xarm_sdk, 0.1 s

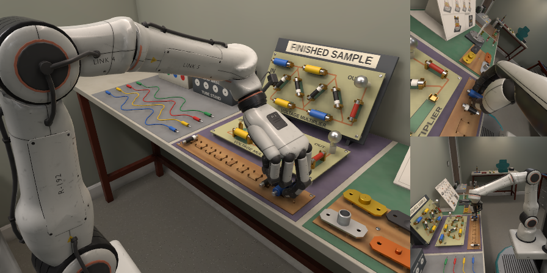R 513 -89 15, -1 0 -100, 3 -100 0, 20, tips 21 46 177, 34 87 178, 9 88 178, -14 57 94, -30 55 84. Base. Camera 29 -460 483, 51 71 -49, 79 -61 -5
arm.set_servo_cartesian([513.0, -89.2, 15.0, 179.8, 0.3, 1.9])
arm.set_gripper_position(124)
arm.move_thumb(21.2, 46.4, 177.0)
arm.move_index(34.0, 87.2, 178.4)
arm.move_middle(9.1, 88.2, 178.2)
arm.move_ring(-14.5, 57.4, 93.8)
arm.move_little(-30.3, 55.4, 84.4)
base.move(0.0, 0.0, 0.0)

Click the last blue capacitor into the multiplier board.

arm.set_servo_cartesian([513.0, -88.7, 14.2, 179.9, 0.3, 1.9])
arm.set_gripper_position(21)
arm.move_thumb(22.2, 49.9, 175.7)
arm.move_index(33.4, 81.1, 177.0)
arm.move_middle(9.2, 83.1, 176.7)
arm.move_ring(-14.6, 57.5, 92.8)
arm.move_little(-30.0, 55.4, 83.4)
base.move(0.1, 0.1, 0.0)
